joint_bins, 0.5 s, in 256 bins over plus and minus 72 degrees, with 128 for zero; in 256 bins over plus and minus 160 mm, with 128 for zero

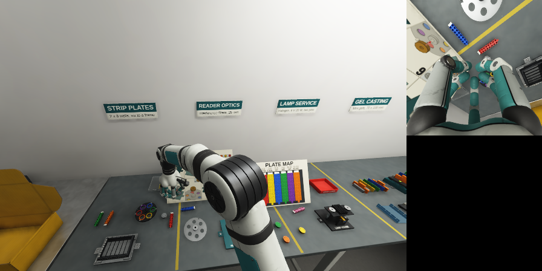R joints -30 27 88 0 65 -61, 563 287 1000, -1 -1 -100, -1 100 -1, 21, tips 0 -21 145, 17 -6 144, 10 14 144, -10 14 144, -17 -6 144. Torso joints 625. Base. Head -6 27. Camera 33 179 1602, 89 -9 -45, -10 -100 0

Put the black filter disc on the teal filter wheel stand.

115 155 94 128 135 140 53 128 125 130 134 126 131 132 133 131 124 133 131 122 126 131 128 128 128 128 128 128
